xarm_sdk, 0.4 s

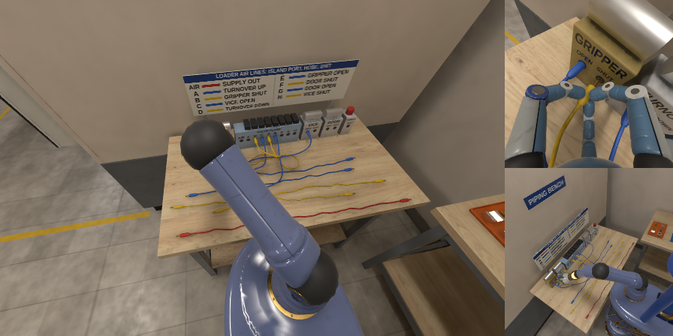R 657 225 61, 72 36 -59, 33 -93 -16, 10, tips 0 -14 132, 9 5 130, -12 7 133. Base. Head -12 52. Camera 14 136 710, 60 -13 -79, -21 -98 0
arm.set_servo_cartesian([657.0, 224.8, 60.9, -165.0, -52.1, 7.6])
arm.set_gripper_position(57)
arm.move_thumb(0.0, -14.5, 132.4)
arm.move_index(8.9, 4.5, 130.5)
arm.move_middle(-12.0, 6.8, 132.5)
base.move(0.0, 0.0, 0.0)
head.move(-12.0, 52.0)

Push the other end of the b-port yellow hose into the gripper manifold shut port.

arm.set_servo_cartesian([663.2, 223.8, 61.1, -164.9, -52.2, 7.6])
arm.set_gripper_position(0)
arm.move_thumb(-1.0, -1.6, 121.5)
arm.move_index(8.5, 4.2, 132.1)
arm.move_middle(1.9, -6.4, 116.6)
